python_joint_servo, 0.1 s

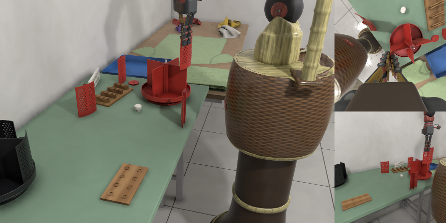R joints 28 -5 30 119 -4 37 -71, 368 -193 302, -3 -3 -100, 73 -69 0, 2. Torso joints 398. Base. Camera 376 1228 699, 4 -89 -46, -100 -5 1
arm.servo_j([0.491, -0.095, 0.523, 2.078, -0.071, 0.644, -1.247])
arm.gripper.move(0.002)
torso.move(0.398)
base.move(0.000, 0.000, 0.000)

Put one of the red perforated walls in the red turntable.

arm.servo_j([0.492, -0.088, 0.529, 2.077, -0.073, 0.633, -1.246])
arm.gripper.move(0.000)
